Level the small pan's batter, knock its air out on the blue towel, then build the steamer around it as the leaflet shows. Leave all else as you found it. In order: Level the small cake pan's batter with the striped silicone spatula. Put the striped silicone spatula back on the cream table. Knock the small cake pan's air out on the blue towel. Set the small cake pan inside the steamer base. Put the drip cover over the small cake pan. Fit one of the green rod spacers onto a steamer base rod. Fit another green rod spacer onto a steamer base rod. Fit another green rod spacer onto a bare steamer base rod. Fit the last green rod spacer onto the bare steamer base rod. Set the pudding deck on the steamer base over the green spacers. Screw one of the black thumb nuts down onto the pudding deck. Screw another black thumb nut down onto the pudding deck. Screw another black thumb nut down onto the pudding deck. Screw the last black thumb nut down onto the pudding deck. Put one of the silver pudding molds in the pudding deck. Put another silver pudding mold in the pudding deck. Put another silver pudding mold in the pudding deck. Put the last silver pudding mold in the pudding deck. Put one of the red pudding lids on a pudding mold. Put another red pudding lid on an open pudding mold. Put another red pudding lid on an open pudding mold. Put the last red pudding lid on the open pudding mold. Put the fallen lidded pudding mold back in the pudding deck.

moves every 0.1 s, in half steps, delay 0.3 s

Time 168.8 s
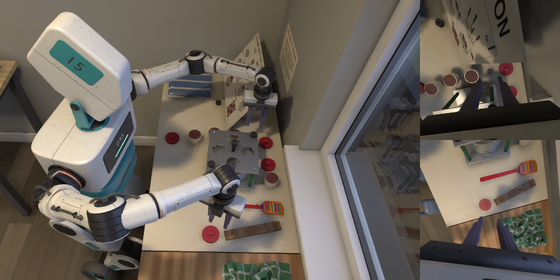C552 R516750358500600500591500458040e450673324 L558764477500600500599500489043e494713513

L500536500
hold
hold
hold
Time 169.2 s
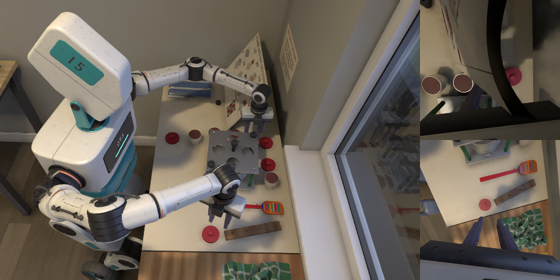C552 R517750358500600500591500458040e450673324 L558787478499600500600501500043e493721514

L500512500
L500526500
L500530500
L500526500
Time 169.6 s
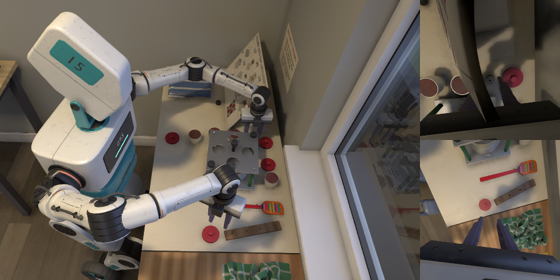C552 R516750358500600500591500458040e450673324 L558788478500600500600500500043e493721514

L499516499
hold
hold
L501498501499500499460
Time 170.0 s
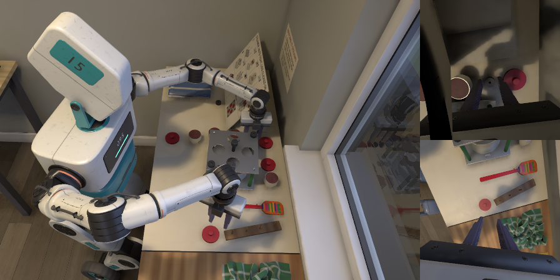C552 R516750358500600500591500458040e450673324 L558793478499600500600501500043e493723514

L501500501499500499460
L500500500500500500460
L499500499500500500464
hold
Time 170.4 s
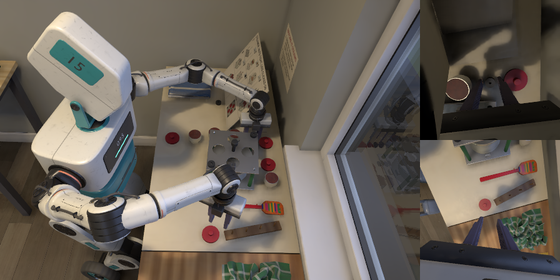C552 R516750358500600500591500458040e450673324 L558795477500600500600500500043e493724514

hold
hold
hold
hold
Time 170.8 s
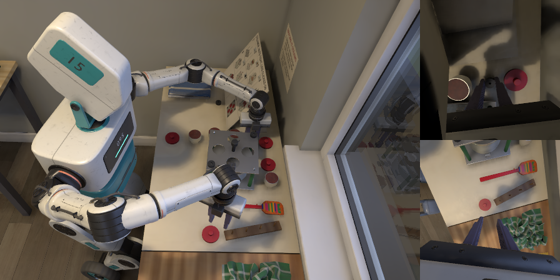C552 R516750358500600500591500458040e450673324 L558795478500600500600500500028e493724515

hold
L500474500
L500444500
L501414499
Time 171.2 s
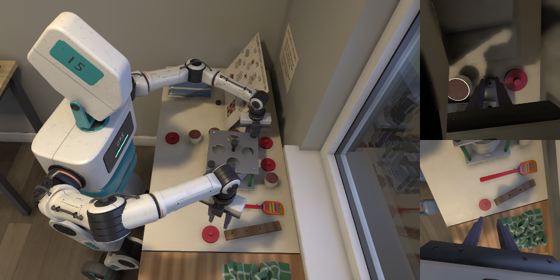C552 R516750358500600500591500458040e450673324 L558795478500600500600500500028e493724515

L501396499
Re501500501 L500384497501500501500e507450490
L500382492e508446483
L496392469501496501500
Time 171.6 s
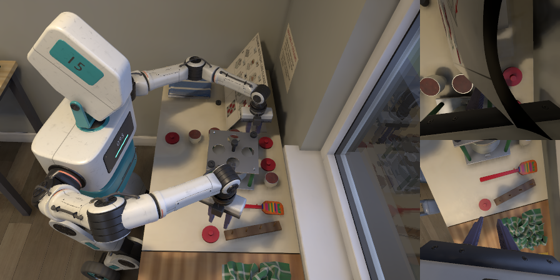C552 R516750358500600500591500458040e450673324 L558784477500600500600500500028e493720515

L493408439500492500500
L490442410500488500500
L487472392500486500500
L487492383500486500500
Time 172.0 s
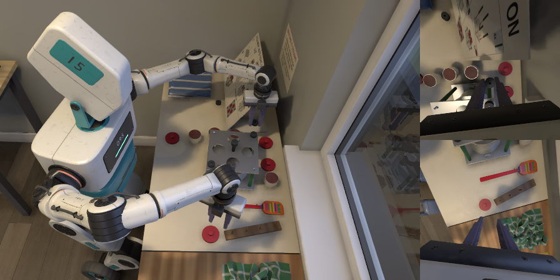C552 R516750358500600500591500458040e450673324 L558759474500600500600500501028e495710511

L487500380500486500500e520490424
L487504380500484500500e516490420
L487504380500484500500e512492412
L487504389499486499500e508494416
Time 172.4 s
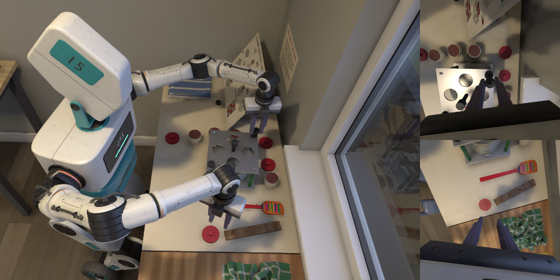C552 R516750358500600500591500458040e450673324 L556750452500600500599500511028e500706498

L489506401499488499500
L494518435
L497532468
L500526492499498499500
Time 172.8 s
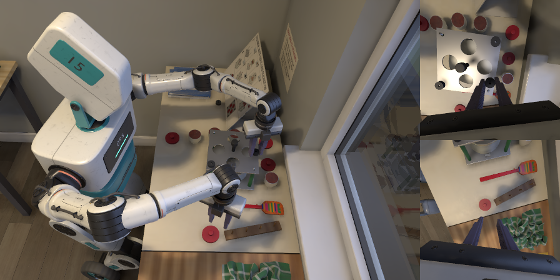C552 R516750358500600500591500458040e450673324 L553751427500600501597500522028e503704479

hold
L500500500500500500500
L500500500
hold
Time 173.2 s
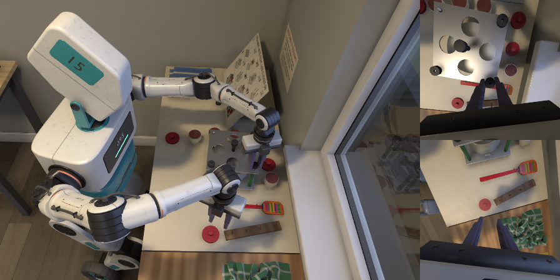C552 R516750358500600500591500458040e450673324 L552756417500600500597500525028e503706472

hold
hold
L500502500
L500506500
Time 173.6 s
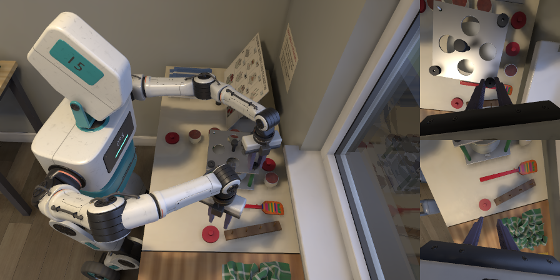C552 R516750358500600500591500458040e450673324 L552756417500600500597500526028e503706472

L500508500
L501510501
L503510500
L501510499
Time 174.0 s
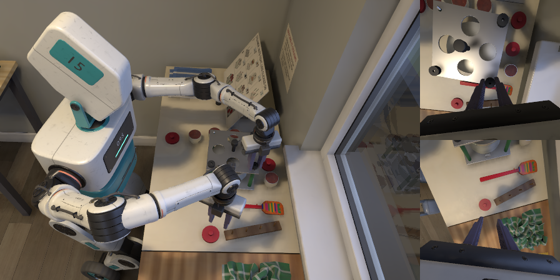C552 R516750358500600500591500458040e450673324 L552757418500600500597500526028e503706472

L499506499
L500502500
hold
hold
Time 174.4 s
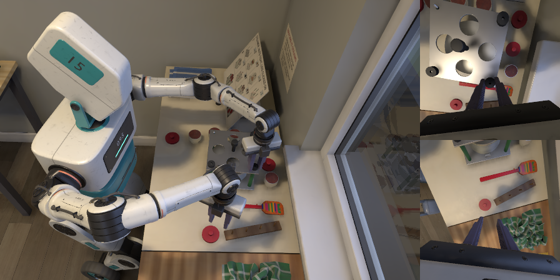C552 R516750358500600500591500458040e450673324 L552759418500600500597500526028e503707472

L500500500500544500500
L500500500500586500500
L500500500500602500500e501496499
L500500500500604500500
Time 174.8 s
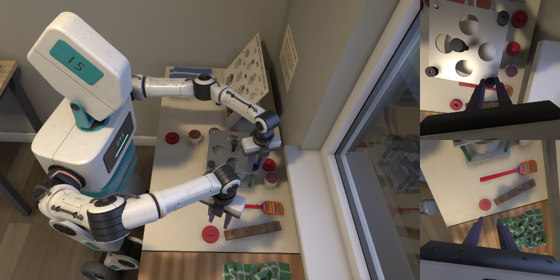C552 R516750358500600500591500458040e450673324 L552759418500600500597500526027e503708472

L500500500500604500500
L500500500500604500500
L500500500500604500500e501494499
L500500500500604500500
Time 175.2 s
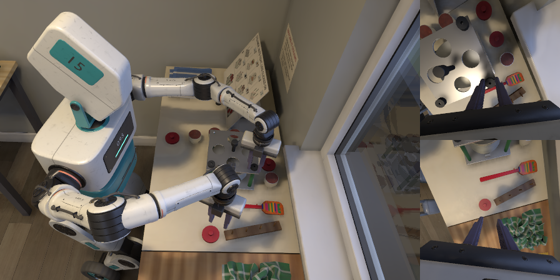C552 R516750358500600500591500458040e450673324 L552759418500600500594500466027e503708473

L500500500500604500500
L500500500501604501500
L500500500500604500500
L500500500500604500500e500494500
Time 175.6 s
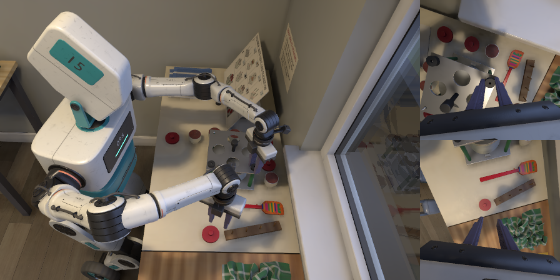C552 R516750358500600500591500458040e450673324 L552759418501600500534500406027e503707473

L500500500500604500500
L500500500500604500500
L500500500500604500500
L500500500500604500500
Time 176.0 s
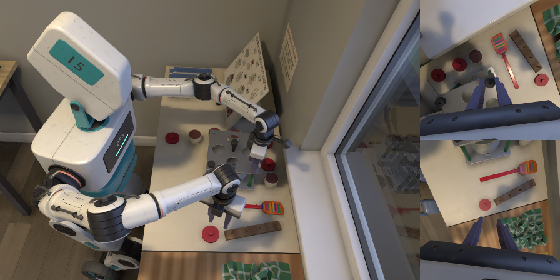C552 R516750358500600500591500458040e450673324 L552759418500600500458500409027e503707473

L500500500500606500500e499494501
L500500500500606500500
L500500500500604500500
L500500500500604500500
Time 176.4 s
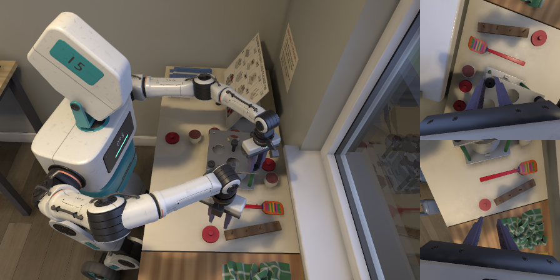C552 R516750358500600500591500458040e450673324 L552759418500600500406500465027e503708473

L500500500500604500500
L500500500500604500500e499496501
L500500500500604500500
L500500500500604500500
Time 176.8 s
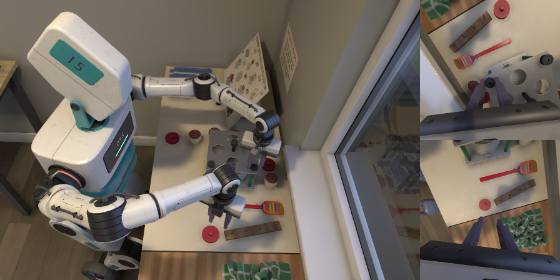C552 R516750358500600500591500458040e450673324 L552759418500600500405500532027e503707473

L500500500500604500500
L500500500500604500510
L500500500500604500507e500494500
L500500500500590500500
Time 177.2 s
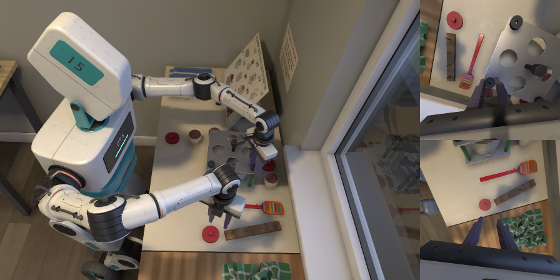C552 R516750358500600500591500458040e450673324 L552759418500600500464500593027e503707472

L500500500500516500500
L500500500500434500500
L500500500500396500500
L500500500500388500500e500496500
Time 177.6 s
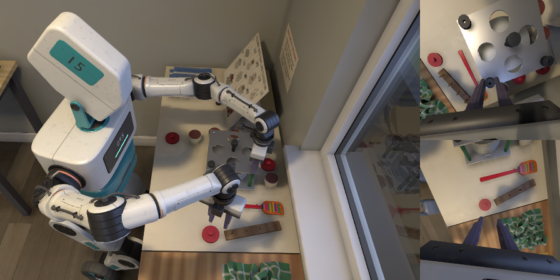C552 R516750358500600500591500458040e450673324 L552759418500600500530500595027e503707473

L500500500500388500500
L500500500500388500500
L500502500500388500500
L500500500500388500500e500498500
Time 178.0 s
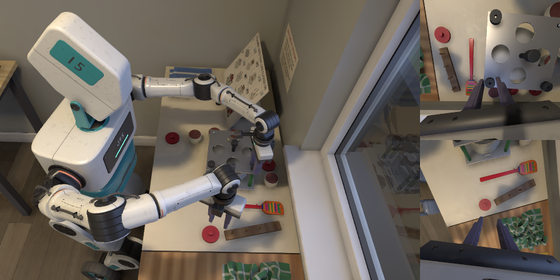C552 R517750358500600500591500458040e450673324 L552760418500600500474500597034e503707472

L500498500500388500500
L500498500500388500500
L500502500500388500500
L500502500500390500500e501496499
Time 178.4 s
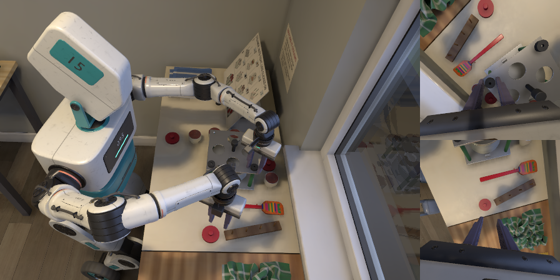C552 R516750358500600500591500458040e450673324 L552760418500600500411500545034e503707473

L500500500500390500500
L500498500500388500500
L500500500500388500500
L500500500500388500500e499498501
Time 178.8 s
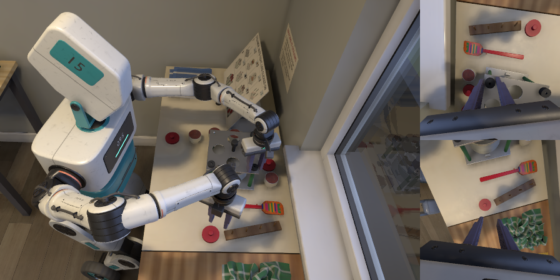C552 R517750358500600500591500458040e450673324 L552760418500600500407500464034e503707473

L500500500500388500500
L500500500500388500500
L499502499499388501500
L500500500499388501500e500498500
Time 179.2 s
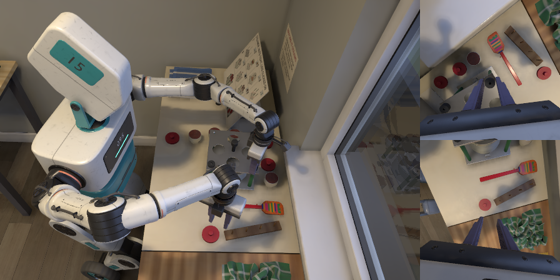C552 R516750358500600500591500458040e450673324 L552760417501600500464500407034e503707473

L501500501500388500500
L500498500500388500465
L499500499500390500500
L500500500500404500500e499496504
